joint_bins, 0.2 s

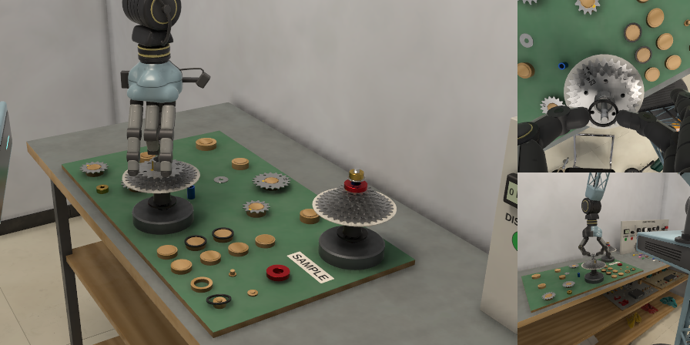R joints -60 31 -18 125 21 27 132, 431 366 175, 0 -1 -100, -29 -96 1, 34, tips 0 -30 158, 30 100 173, 0 27 160, -30 100 174. Torso joints 601. Camera 300 -976 740, 22 88 -42, 97 -24 1

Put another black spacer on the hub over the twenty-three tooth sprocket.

131 132 131 128 131 124 125 32 128 128 128 128 128 128 128 128 128 128 128 128 128
